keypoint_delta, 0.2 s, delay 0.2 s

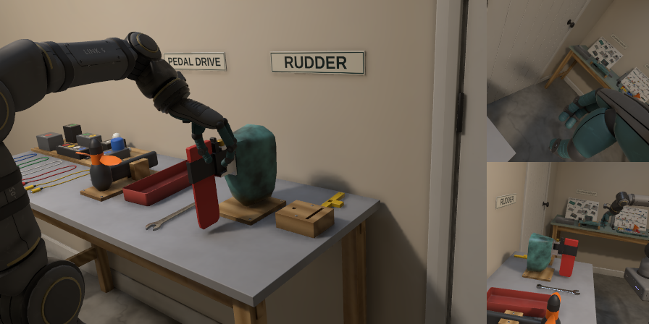R -68 245 780, 10 99 11, 86 -3 -52, 25, tips 13 20 104, 21 58 105, 6 58 105. Base. Camera 522, -3 31 95, 100 9 0

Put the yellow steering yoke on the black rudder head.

R500500500497500502504500497t500500500i500500500m500500500 B510411613
